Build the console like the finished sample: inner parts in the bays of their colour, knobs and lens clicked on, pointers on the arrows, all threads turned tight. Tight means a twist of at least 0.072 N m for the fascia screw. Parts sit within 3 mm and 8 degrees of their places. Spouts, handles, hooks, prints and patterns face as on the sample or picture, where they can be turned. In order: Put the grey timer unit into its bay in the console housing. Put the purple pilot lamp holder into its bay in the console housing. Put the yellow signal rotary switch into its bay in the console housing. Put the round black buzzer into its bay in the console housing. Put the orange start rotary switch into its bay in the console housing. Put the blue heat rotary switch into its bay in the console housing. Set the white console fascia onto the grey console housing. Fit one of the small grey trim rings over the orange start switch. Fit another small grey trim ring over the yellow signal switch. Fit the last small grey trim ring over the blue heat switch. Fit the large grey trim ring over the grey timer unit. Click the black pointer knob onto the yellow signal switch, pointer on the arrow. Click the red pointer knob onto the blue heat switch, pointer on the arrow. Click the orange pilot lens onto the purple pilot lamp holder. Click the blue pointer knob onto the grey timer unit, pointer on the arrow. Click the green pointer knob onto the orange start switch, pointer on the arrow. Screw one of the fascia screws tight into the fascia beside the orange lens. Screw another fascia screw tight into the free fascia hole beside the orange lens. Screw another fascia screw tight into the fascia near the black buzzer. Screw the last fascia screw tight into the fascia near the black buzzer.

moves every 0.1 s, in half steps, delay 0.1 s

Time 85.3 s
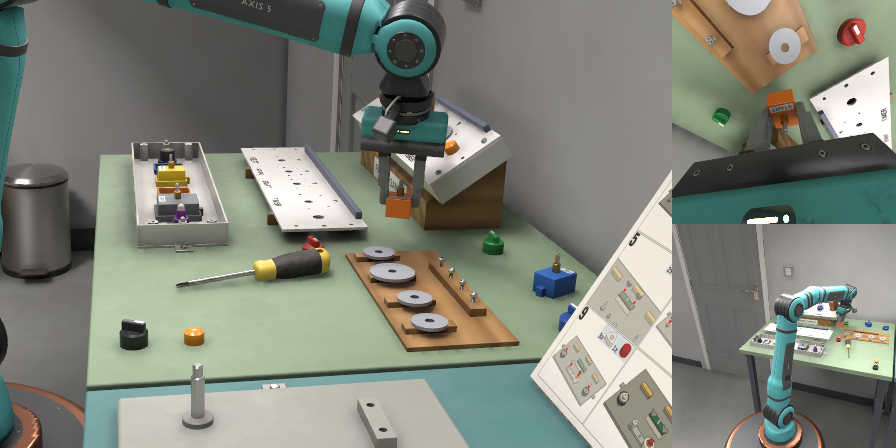C518 R517594566503598519402499521033

R357496555498542500500
R361498559497544499500
R364498564499546498500
R366498568499548498500
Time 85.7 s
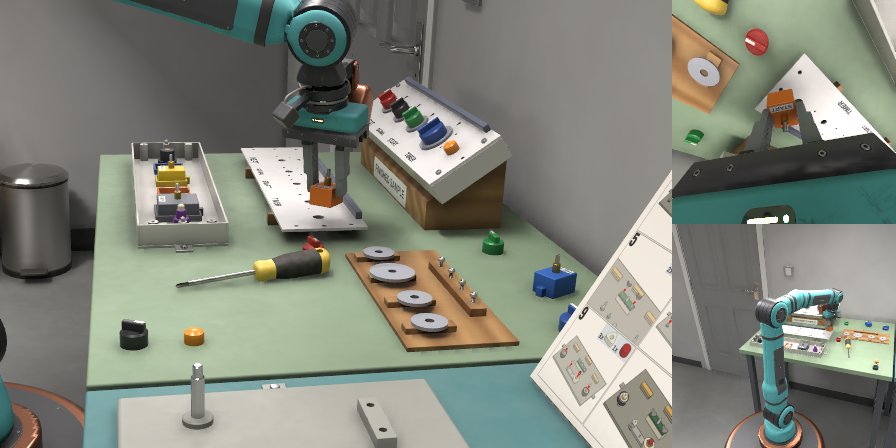C518 R495594574507598516410500543033

R368496575499550498500
R370496579501554497500
R376496585502556496500
R378498589504558496500
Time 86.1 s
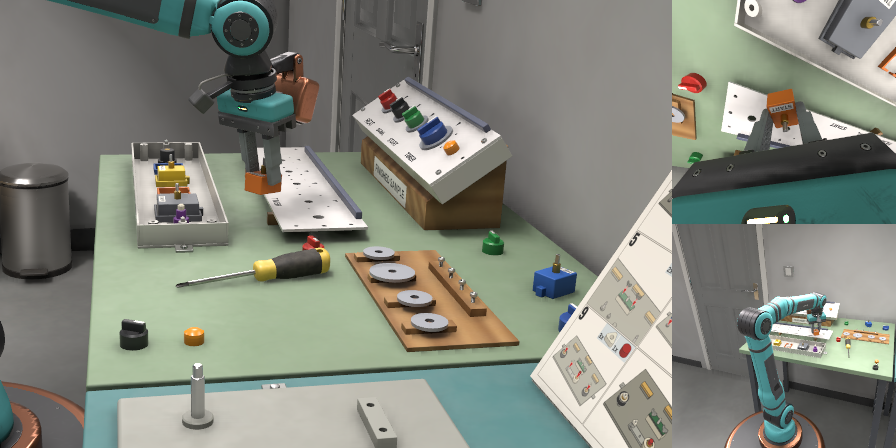C518 R470594589514598511430502571033

R384498590504558496500
R388498589505556494500
R398502581506550494500
R413508570507544495500
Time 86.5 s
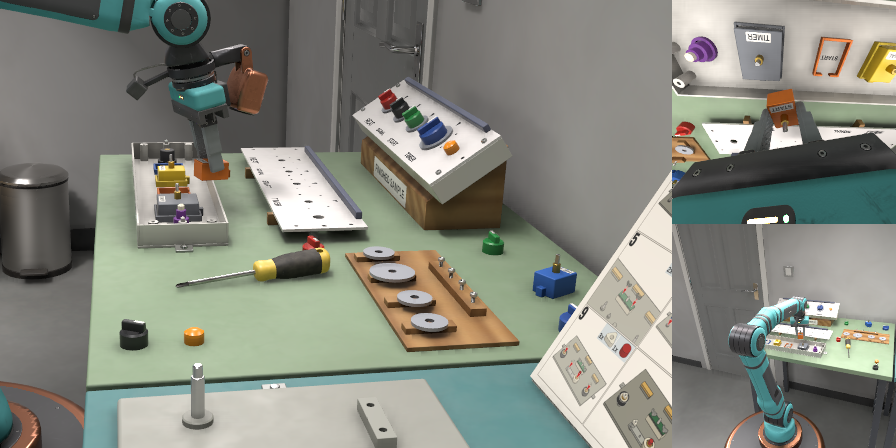C518 R449594605521598507459502591033

R435522553506534496500
R456534538504524499500
R475534522502512501500
R487526511502506500500
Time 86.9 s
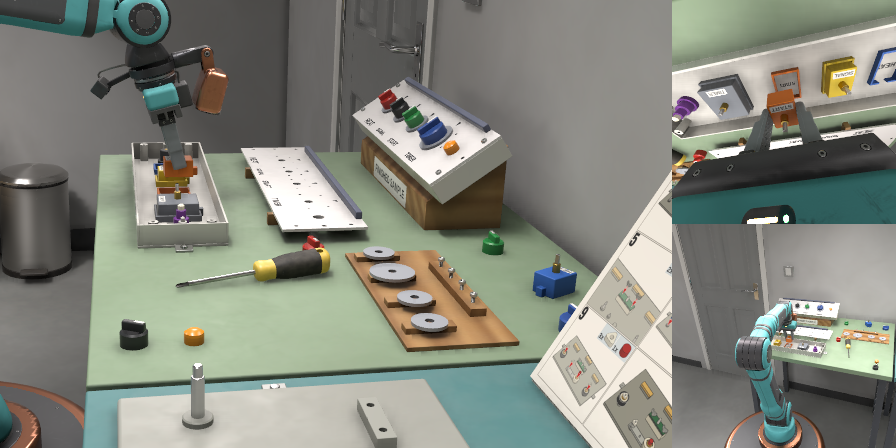C518 R439598613524597505476501597033

R495514505
hold
hold
hold
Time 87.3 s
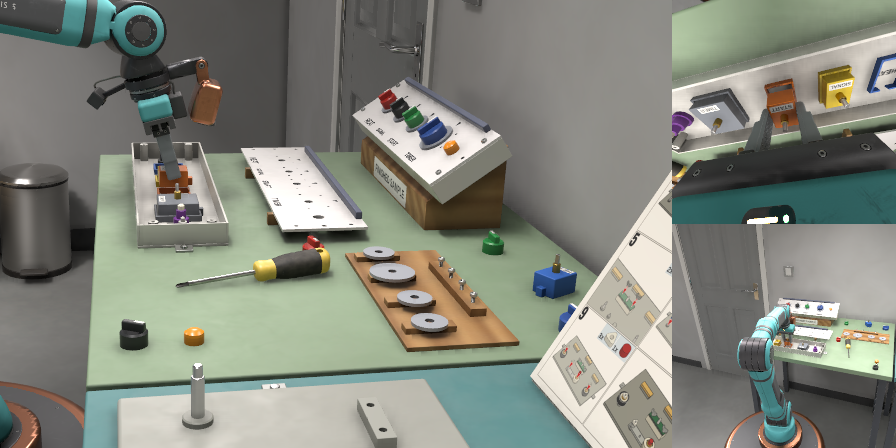C518 R437601614524597505479500598033

R500504500
R500512500
R500520500
R500522500
R500520500
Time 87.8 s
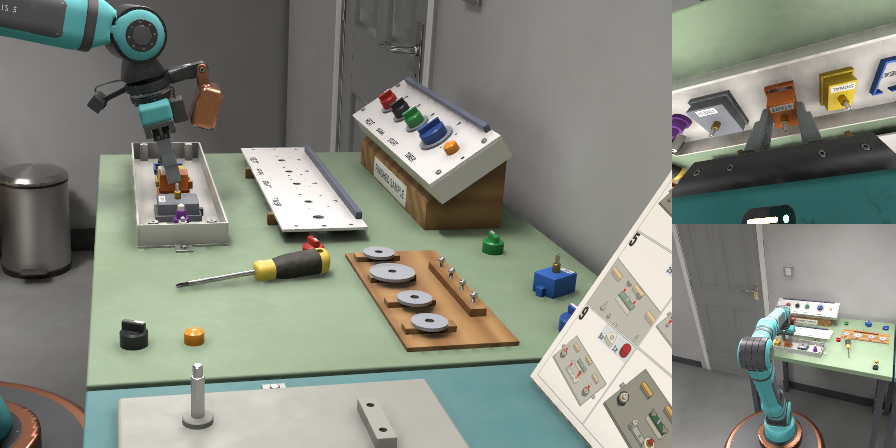C518 R438603614524597505479500598033

R498514500
R498508500
hold
hold
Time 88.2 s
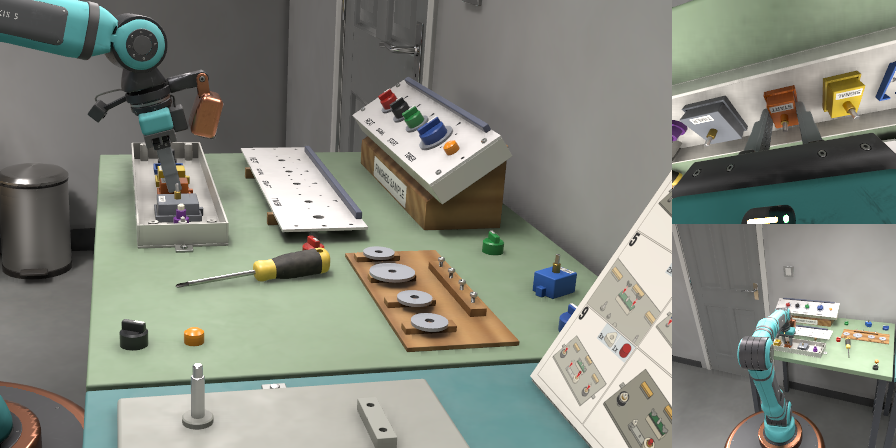C518 R438606614524597505479500598033

R500500502500498502510
hold
hold
hold
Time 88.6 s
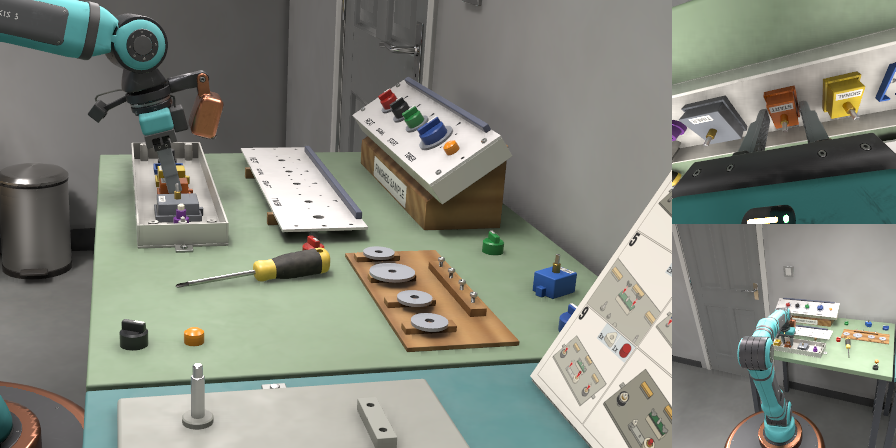C518 R438607614524597505478500598043

R498498500
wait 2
R498486500
R500470500
R507446495500502500500
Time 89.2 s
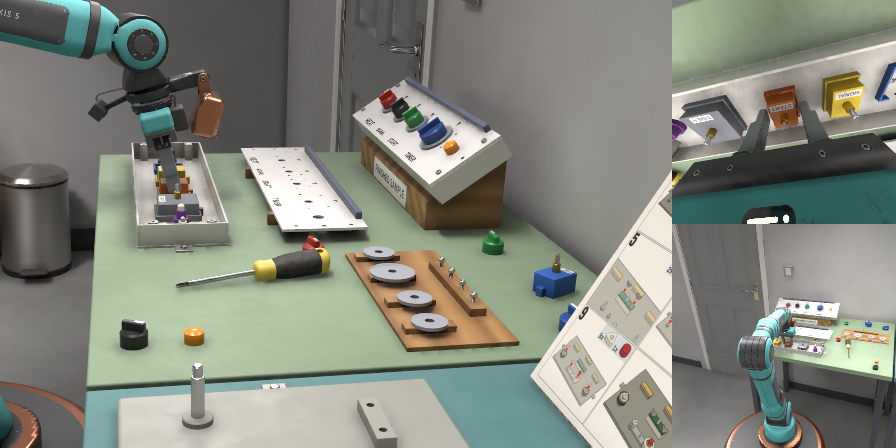C518 R438606614523597505478500598043

R522434486500506500500
R553438467500514500500
R585454447500522502500
R613476430499528504500
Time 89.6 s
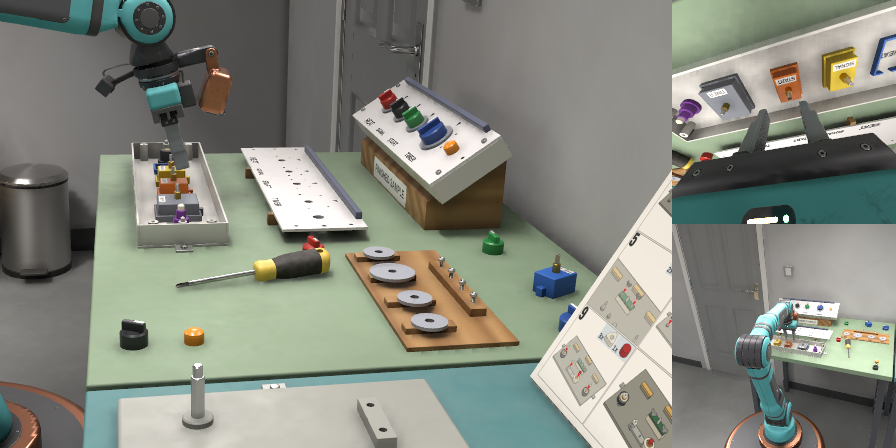C518 R443595611524597505483499599043

R628488420499530504517
R634496414498532502500
R636496412498532500500
R637498412498534500500
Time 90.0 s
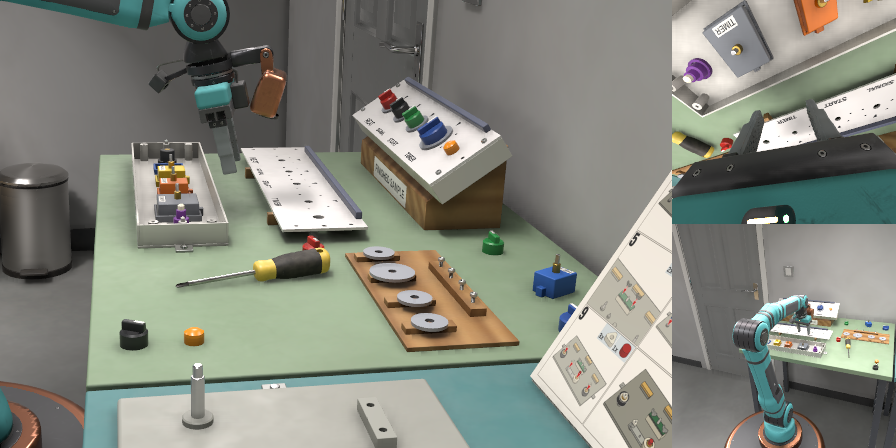C518 R468593595521598500503499600060

R637498413498534500500
R635498414498534500500
R635496412498532500500
R636496413498532500500
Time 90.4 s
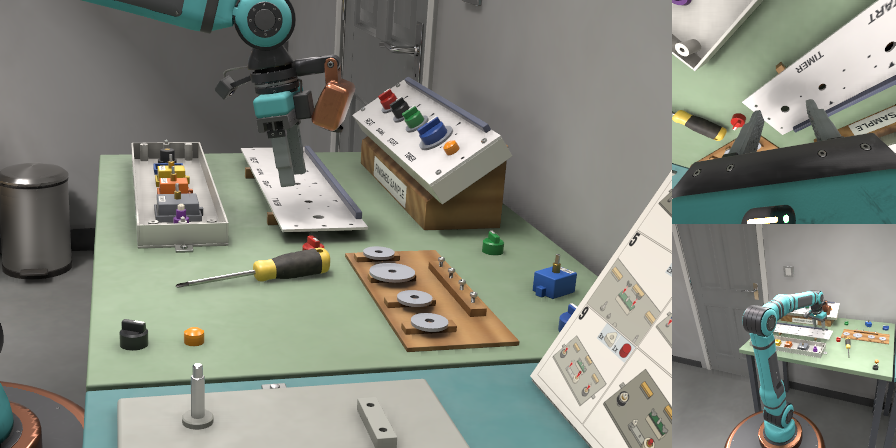C518 R492593580520598496524499597060

R637496413498532499500
R635496413498534499500
R635496413497534499500
R635496413497534499500
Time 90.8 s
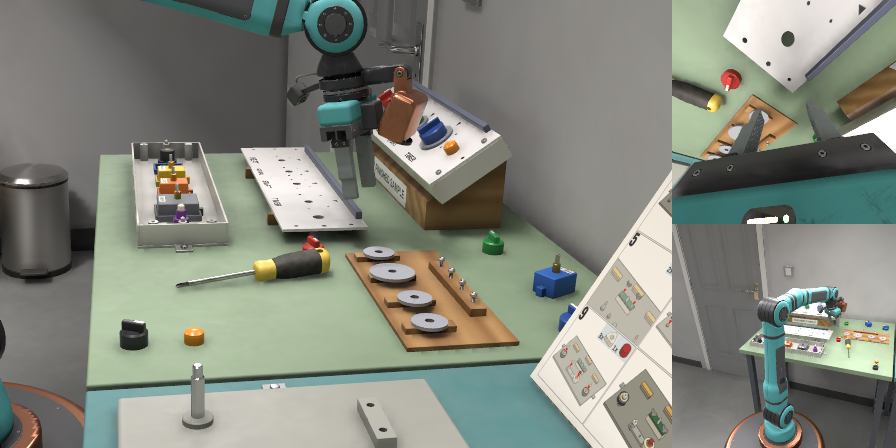C518 R513592567519598492540500592060

R636496414496532497500
R636496414498532496500
R635496414498532497500
R633496414498532497500
